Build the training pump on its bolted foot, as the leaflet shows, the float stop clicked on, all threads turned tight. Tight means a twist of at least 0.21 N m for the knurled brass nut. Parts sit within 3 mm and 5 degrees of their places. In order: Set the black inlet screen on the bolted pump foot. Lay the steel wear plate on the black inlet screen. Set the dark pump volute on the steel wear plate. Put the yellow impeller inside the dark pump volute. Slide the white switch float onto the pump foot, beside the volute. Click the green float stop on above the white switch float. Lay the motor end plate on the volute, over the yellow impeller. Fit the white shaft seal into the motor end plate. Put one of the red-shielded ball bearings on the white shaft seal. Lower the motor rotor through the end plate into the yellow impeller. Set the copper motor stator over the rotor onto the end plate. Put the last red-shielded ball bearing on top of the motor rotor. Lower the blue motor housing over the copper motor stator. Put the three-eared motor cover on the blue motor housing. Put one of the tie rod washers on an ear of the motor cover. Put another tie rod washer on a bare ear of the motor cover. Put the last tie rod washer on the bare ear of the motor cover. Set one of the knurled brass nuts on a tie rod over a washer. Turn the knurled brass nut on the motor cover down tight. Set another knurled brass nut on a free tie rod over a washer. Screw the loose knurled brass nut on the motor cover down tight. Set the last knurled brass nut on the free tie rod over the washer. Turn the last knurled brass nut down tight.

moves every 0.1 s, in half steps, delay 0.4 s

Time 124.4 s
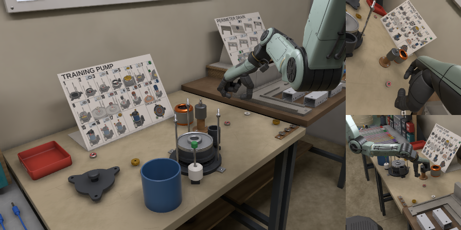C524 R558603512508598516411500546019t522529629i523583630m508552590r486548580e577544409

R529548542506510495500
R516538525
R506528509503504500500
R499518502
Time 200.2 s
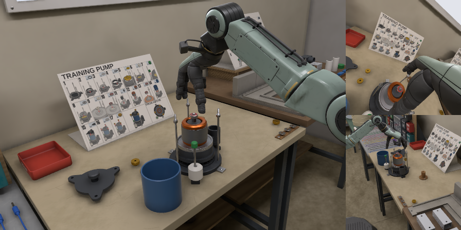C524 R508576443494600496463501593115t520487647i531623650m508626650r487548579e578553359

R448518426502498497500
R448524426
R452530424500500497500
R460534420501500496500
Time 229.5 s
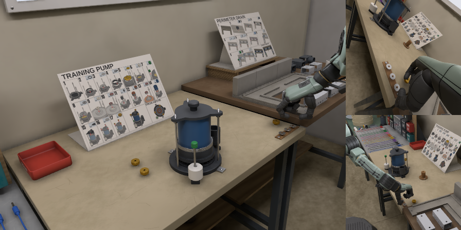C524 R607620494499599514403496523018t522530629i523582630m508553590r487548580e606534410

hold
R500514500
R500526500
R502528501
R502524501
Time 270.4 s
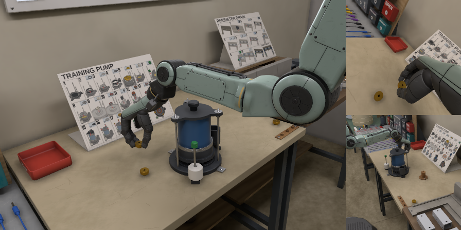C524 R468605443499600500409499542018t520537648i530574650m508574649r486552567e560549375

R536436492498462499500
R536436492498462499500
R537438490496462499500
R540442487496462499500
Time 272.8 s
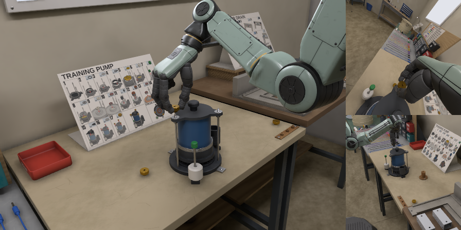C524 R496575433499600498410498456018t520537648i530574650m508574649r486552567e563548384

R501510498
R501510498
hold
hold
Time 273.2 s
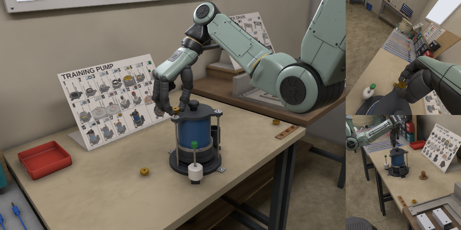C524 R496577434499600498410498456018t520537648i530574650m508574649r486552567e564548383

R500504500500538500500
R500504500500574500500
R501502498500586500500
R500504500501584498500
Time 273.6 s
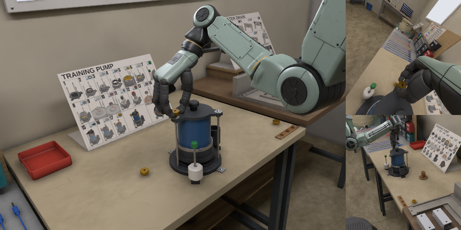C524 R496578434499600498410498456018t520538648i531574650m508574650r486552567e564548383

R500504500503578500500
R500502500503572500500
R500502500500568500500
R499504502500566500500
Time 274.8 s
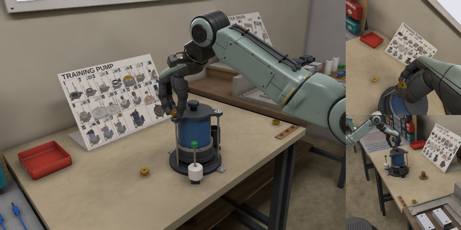C524 R496578433499600500454499589017t519537648i531574650m508573649r486552567e576553359

R500504503497580498500t502518495i499491497m500492497
R499504502497556498500t501507498i500497499m500497499
R500504500500522497500t500500499i500501500m500501500
R502504501498476499500t501500500
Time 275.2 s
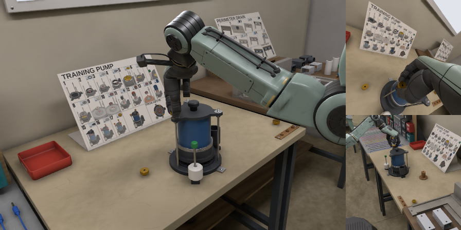C524 R495579433499600501506499600018t519536648i530573649m508573649r486552567e567552363

R502502501498436499500t501500500i500502500m500501500
R503500500500422500500t501500500m500501500
R501500498502424501500t499499500i500503500m500503500
R500498500500436503500
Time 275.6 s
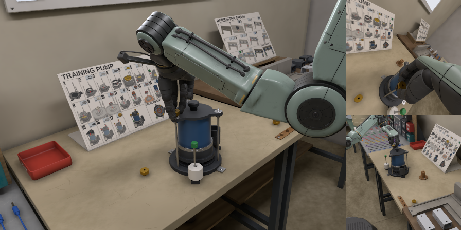C524 R495579433500600500535500594020t518535648i531574649m508574649r486552567e562551365

R500498500500466503500t499495500i500507500m500507500r500498503
Rt500494500i500507500m500507500r500499506
Rt500496500r500499506
R500500500500500500500r501499507
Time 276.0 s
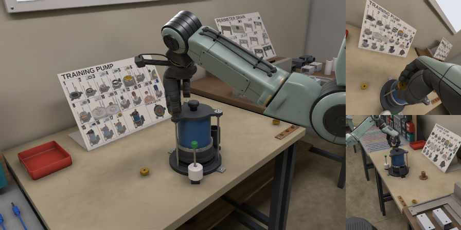C524 R496579433501600500481500598024t520533648i531577649m508577649r486552567e573553360

Rm500501500r501499506
Rr500498505
Rr500499503
hold
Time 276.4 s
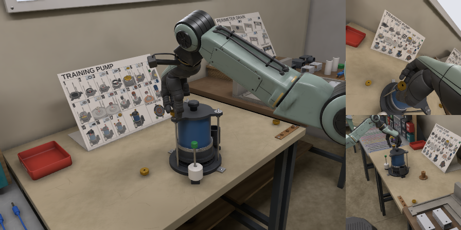C524 R495579433500600500472500596037t519528648i531584650m508584649r486551573e574553360

hold
R482502511
R468502523
R470502527
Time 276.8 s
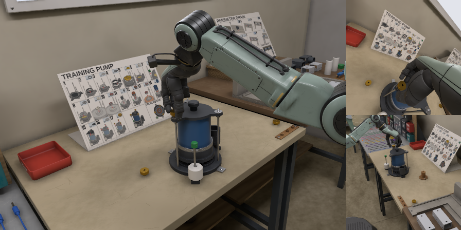C524 R496579433500600500472500596037t519528648i531584650m508584649r487549580e574553360

R481500529t501503500
R495500531t500506499
R503500532t498508499
R514500528t496510499
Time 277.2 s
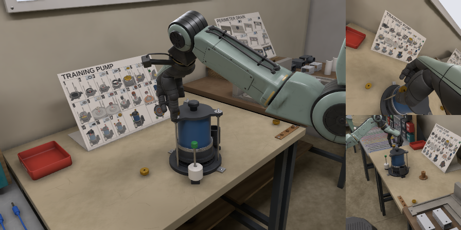C524 R491579437500600500472500596043t520522649i531584650m508584649r487549580e569552363

R525500523t493508499
R532500511t492504499
R534500498t491500500
R529502484t493496501
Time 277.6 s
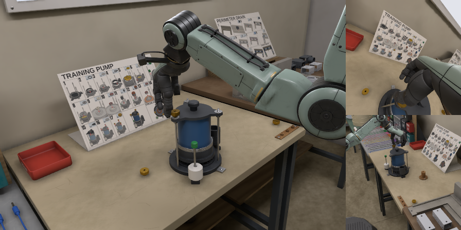C524 R490579443500600500472500596037t525528649i531584650m508584649r487549580e567552366

R522504477t495493501
R510504473t498490501
R500504470t501489502
R487500473t504491501
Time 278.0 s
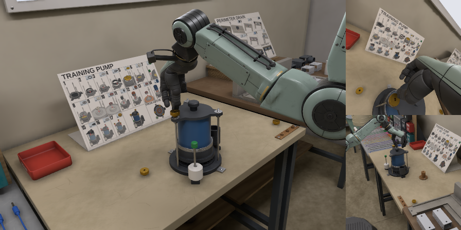C524 R496579444499600500472500596028t517537647i531584650m508584649r487549580e570552364

R479500477t506493501
R474500488t508497501
R470500500t509501501
R473500513t507504500
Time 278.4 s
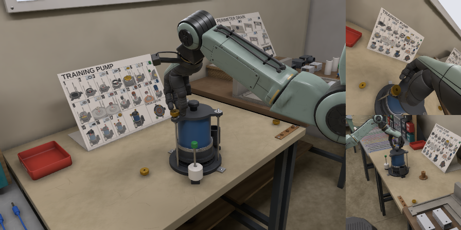C524 R497579438500600500472500596039t512526648i531584650m508584649r487549580e573553361

R480500520t506507500
R491500526t502510499
R501500528t499510499
R514500525t496510499
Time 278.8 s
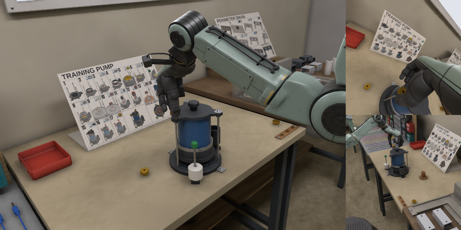C524 R491579438500600500472500596047t521518650i531584650m508584649r487549580e569552363

R523500519t494507499
R529500511t491505499
R534500501t489501499
R530502487t491496500
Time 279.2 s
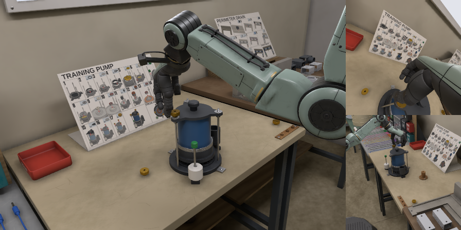C524 R490579443500600500472500596038t528527649i531584650m508584649r487549580e567552366

R522502477t493492501
R511502471t496489502
R501504468t500488502
R489502472t503489502
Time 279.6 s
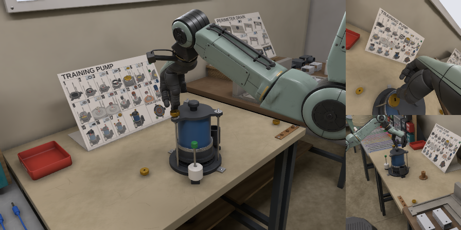C524 R496579444499600500472500596027t518538647i531584650m508584649r487549580e570552364

R479502477t506492501
R473502490t508496501
R470500500t508500500
R474500511t506504500
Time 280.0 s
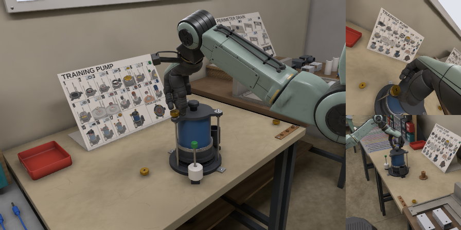C524 R497579438500600500472500596039t512526648i531584650m508584649r487549580e573553361

R480500520t505508500
R491500526t502510500
R501498528t500511499
R513500527t497511499
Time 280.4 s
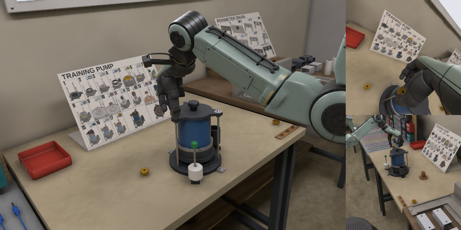C524 R491579438500600500472500596047t520518649i531584650m508584649r487549580e569552363

R522500521t495508499
R530500510t491507499
R534500501t490501499
R531502488t491496500
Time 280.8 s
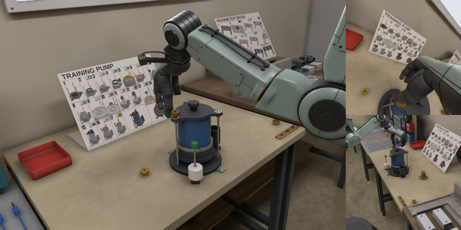C524 R490579443499600500472500596039t528526649i531584650m508584649r487549580e567552366

R525504476t493492501
R515502469t497491501
R507504463t499489501
R498502466t502492501
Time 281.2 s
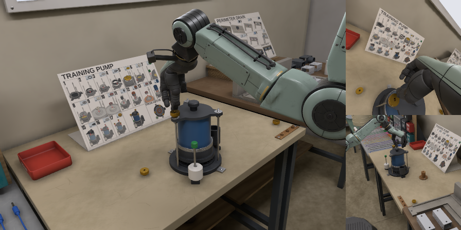C524 R496579444499600500472500596028t518537647i531584650m508584649r487549580e570552364

R491500471t503495501
R488498479t504500500
R490500487t503502500
Rt502503500
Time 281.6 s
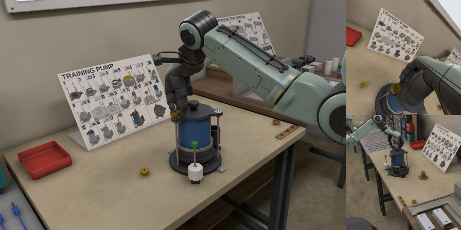C524 R498579437500600500472500596039t515526648i531584650m508584649r487549580e574553360

R497500498
hold
hold
hold
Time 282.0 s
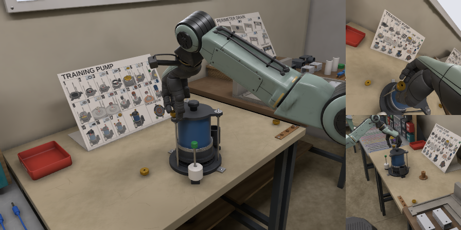C524 R496579434500600500472500596038t519527648i531584650m508584649r487549580e574553360

R483502512
R468502523
R470502527
R481500529
R495500531t500507499
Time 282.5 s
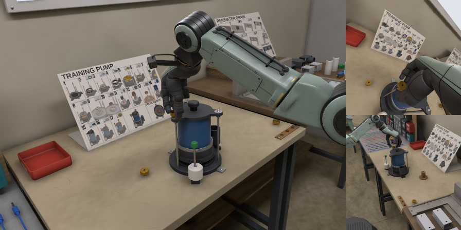C524 R495579434500600500472500596037t519528649i531584650m508584649r487549580e573553361

R503500532t498508499
R514500528t495509499
R525500521t493507499
R532502511t489505499
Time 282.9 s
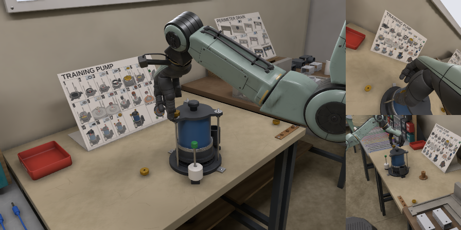C524 R489579439500600500472500596044t522522649i531584650m508584649r487549580e567552365

R536502499t489500499
R531502485t492495500
R522502477t495492501
R510502473t499491501
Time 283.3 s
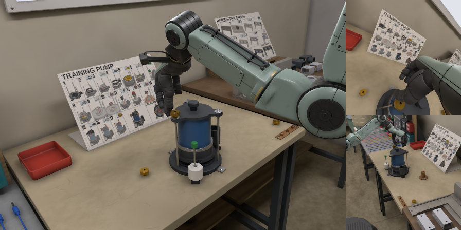C524 R491579444499600500473500596031t524534648i531584650m508584649r487549580e568552366

R499504472t501492502
R488502476t504493501
R480500480t506496501
R473500490t508498501
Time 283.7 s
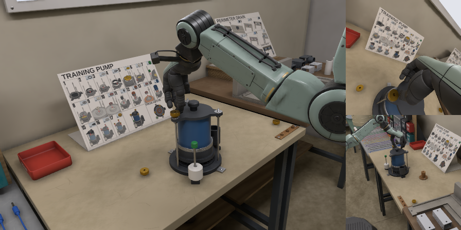C524 R497579442499600500472500596033t514532647i531584650m508584649r487549580e572553362

R470500500t508501501
R472498511t508505500
R479498522t506508500
R489500529t503510499
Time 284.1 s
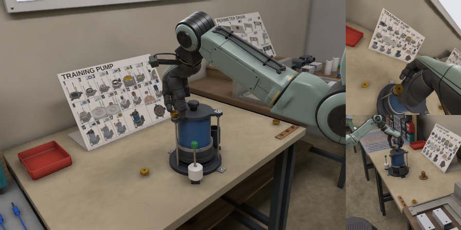C524 R495580437500600500472500596043t514522649i531584650m508584649r487549580e572553362

R500500530t500511499
R513498527t497511498
R523500522t494508499
R530500513t492504499
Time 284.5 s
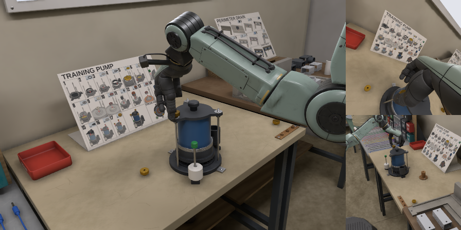C524 R490580439500600500472500596045t524520650i531584650m508584649r487549580e568552365

R533502499t491499500
R530502487t491495501
R525502479t493491501
R517502470t496489502
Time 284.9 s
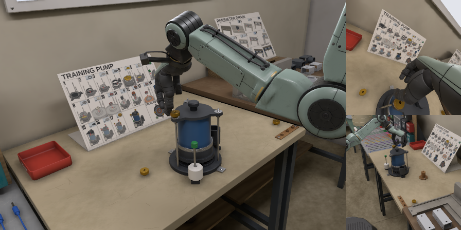C524 R492579444499600500472500596030t526535648i531584650m508584649r487549580e568552366

R507504463t499488502
R496500465t502492501
R491500471t503496500
R489500482t504501500
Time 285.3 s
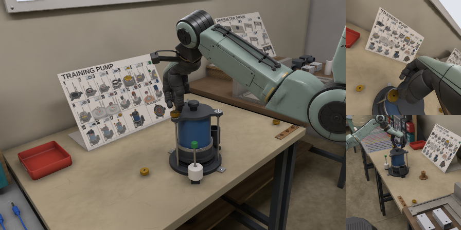C524 R498579442499600500472500596031t515534647i531584650m508584649r487549580e573553362

R491500488t503503500
R495500494
R497500498
hold
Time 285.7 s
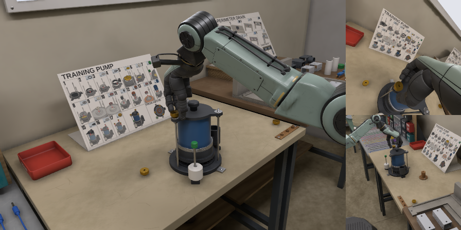C524 R497579435500600500472500596040t517525649i531584650m508584649r487549580e575553360

hold
R500500500
hold
R500500500500496500500t500502500m500499500
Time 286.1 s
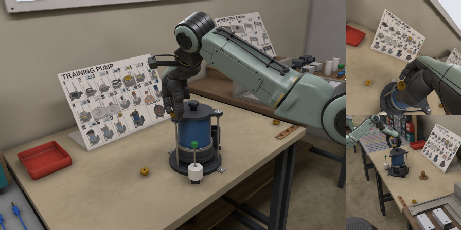C524 R496579434500600500472500596038t519527649i531584650m508584649r487549580e574553360

R500500500500472500500t500505500i500496500m500496500
R500500500500448500500t500505500
R502498501500438500500t500504500i500496500m500496500
R502500501500436500500t500504499i500499500m500499500
R500500500499436502500t501512497i499496499m500495498r500500497
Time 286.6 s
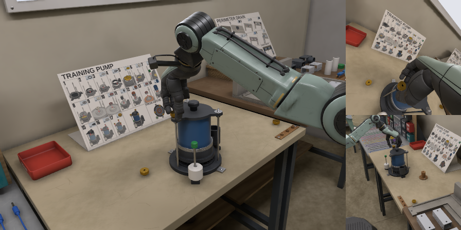C524 R495580434500600500463500593034t519529649i531583650m508583649r487549580e575553359

R500500500499436502500t502519495i499492498m500492497r500500496
R499498502500434503500t501516496
R498498503500434503500t500513496i500496499m500496499r500500497
R498498503500430500500t499505499i500500501m500500501r500500497
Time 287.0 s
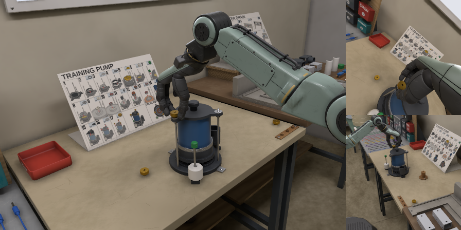C524 R496580433500600500424501565025t520535648i531579649m508579649r487549579e577553360

R498498503498424499500t499503500i500501501m500501501r500500497
R496498502498420499500t499500500i500501501m500501501r500501497
R497500500498414499500t499500500i500501500m500501500
R499500502498424499500t499500500i500502500
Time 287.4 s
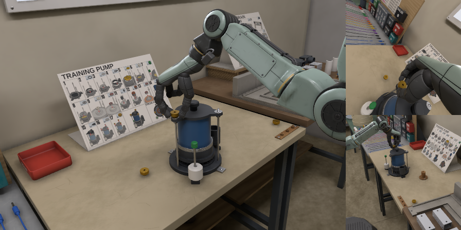C524 R496580433500600500402500519020t521538648i531577649m508576648r487549574e573553366

R499498502497460500500t499500500m500501500r500500501
R500498500497488500500t499499500i500501500m500501501r500499508
Rt499498500m500501501r500498508
Rt499500500i500498500m500499500r500499506
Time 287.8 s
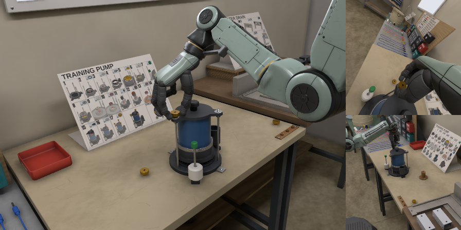C524 R496579434500600501408500460024t520535649i531578650m508577649r487550571e565549381

Ri500496500m500495500
Ri500496500
Ri500495500m500495500
Rt500503499i500499500m500498499
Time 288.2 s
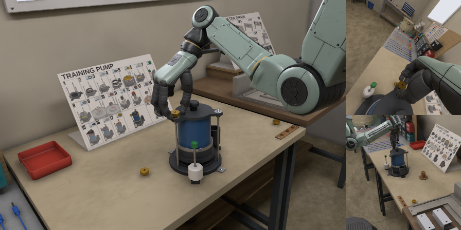C524 R496579433500600500411500455026t520534649i531579650m508578650r487548579e564548383

Rt502517496i499493498m499493497r500501498
Rt503529490i498488495m499487494r500500496
R500500500t504534487i498484494m499484492
R498500499500516500500r500500496
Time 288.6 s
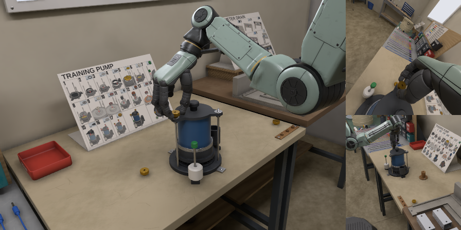C524 R495579433500600499411500455021t519534649i531575650m508575650r487548580e564548383

R498500499501552498500i497484494m499483492r500500497
R498500499501578498500t504533487m499484493r500500497
R498500499502582501500r500501497
R500500500502580501500
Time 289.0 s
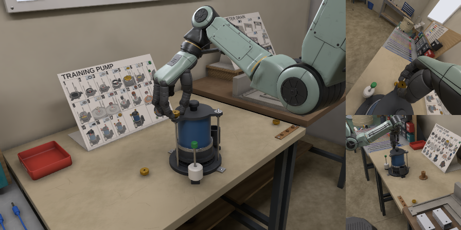C524 R496579434500600499409500460017t520538648i532574649m508573649r487548575e564549382

R499500502502576501500r500501497
R499500502502570501500
R499500502502566501500t503533487r500501497
R497500500501564498500
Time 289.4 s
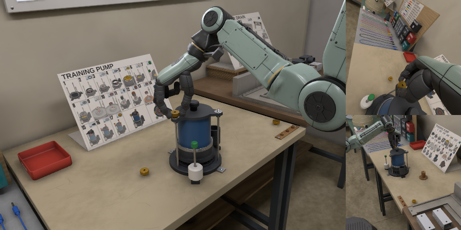C524 R496579433500600499402501518017t520538648i531574649m507573649r487549572e572552368

R499500502501564498500
R499502502502566501500r500501499
R499500502502566501500
R498500503500564500500
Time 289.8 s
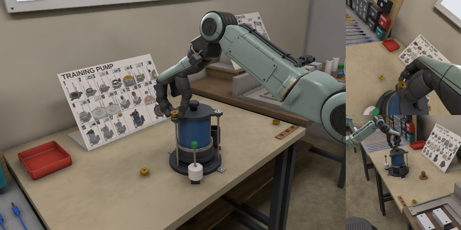C524 R496579433500600499424501565017t520537648i531574649m507573649r487550568e576553360

R498502503498566499500
R498502503500570497500
R498502503500574497500
R498502503500580497500
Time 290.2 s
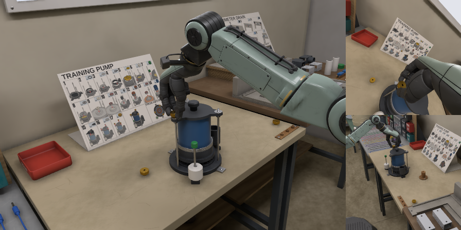C524 R496579433499600500464500593017t520537648i531573649m507573649r487551567e575553359

R499500504498576499500
R499500504498546499500
R500500503500516497500
R500500503
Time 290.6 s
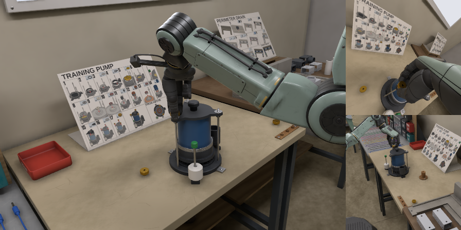C524 R495579433499600500520500598017t519537648i531573649m507573649r487551567e565552364

hold
Rt502524492i498489497m501489496
R500502503498496499500t501507498i500497499m500497499
R500502503498484499500t500499500i500501500m499500500
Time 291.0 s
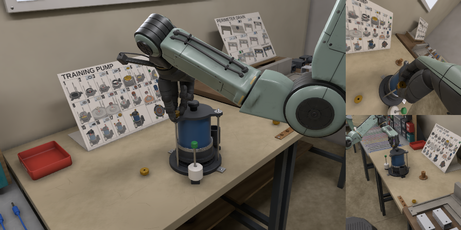C524 R495579433500600501540499591017t518537648i530573649m507573649r487551567e559551366

R500502503499454502500
R502502501499428502500i500501500m500501500
R503502500500422500500t500501500i500502500m500501500
R503500500500424500500t499499499i500503500m500503499
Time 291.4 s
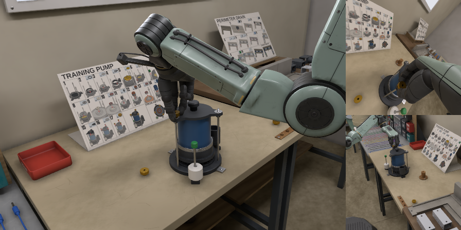C524 R495579434500600500536500593019t518535649i531573649m506573650r487551567e560551366

R503500500500428500500m500503499
R500502500500432500500i500501500m500502500
R500502500499434502500i500499500
R500500500500434503500
